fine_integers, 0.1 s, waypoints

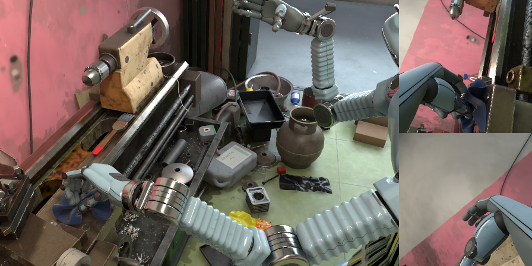R 580 -229 1085, 23 97 -5, 88 -19 44, 108, tips 16 23 126, 25 155 127, 7 155 127, -11 156 122, -28 156 103. L 817 360 841, 53 38 -76, -78 57 -26, 0, tips 15 -79 126, 23 -94 127, 7 -94 128, -11 -90 122, -27 -93 106. Camera 396 829 1455, 25 -76 -60, -95 -32 0
58024,-22950,108511,-12126,-15061,-16542,10800,1608,2282,12634,2492,15526,12730,655,15508,12731,-1141,15581,12247,-2802,15589,10297,81694,36035,84135,-12013,21224,962,0,1475,-7918,12630,2334,-9404,12747,685,-9412,12778,-1090,-8966,12199,-2748,-9309,10629

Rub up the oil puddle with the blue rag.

57984,-22936,108551,-12125,-15064,-16545,10800,1608,2283,12634,2492,15526,12730,655,15507,12731,-1141,15580,12247,-2803,15589,10296,81951,36528,84135,-11938,21229,966,0,1768,-10091,11677,2161,-8072,12279,614,-8575,12513,-1090,-8961,12204,-2739,-9296,10623
